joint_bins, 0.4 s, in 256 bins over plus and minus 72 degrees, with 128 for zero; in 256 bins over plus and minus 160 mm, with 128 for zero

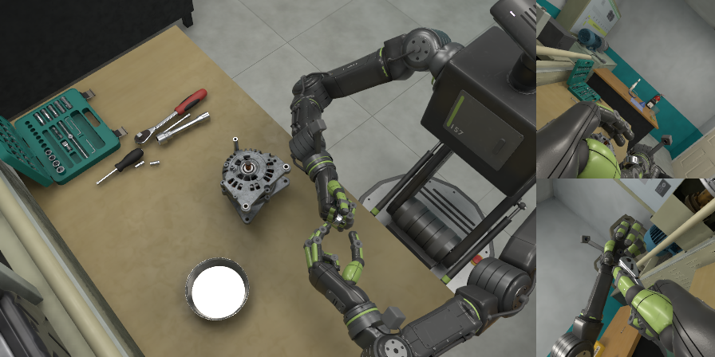R joints 38 37 -31 114 104 -36 49, 442 -12 1036, -32 95 3, 95 31 9, 0, tips 69 93 80, 23 44 66, 5 44 64, -12 42 61, -28 43 66. L joints 83 6 -32 33 122 -95 13, 542 -6 1116, -79 -60 -14, -60 80 -7, 32, tips 15 -23 124, 23 -70 125, 6 -71 125, -10 -40 66, -22 -39 59. Torso joints 297. Camera 855 181 1968, -30 -37 -88, -76 65 -1

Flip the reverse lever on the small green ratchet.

121 110 138 119 149 115 90 0 128 128 128 128 128 127 128 129 126 128 129 126 128 128 127 108 127 138 145 140 134 136 86 128 128 128 128 128 128 128 128 128 128 128 128 128 128 128 128
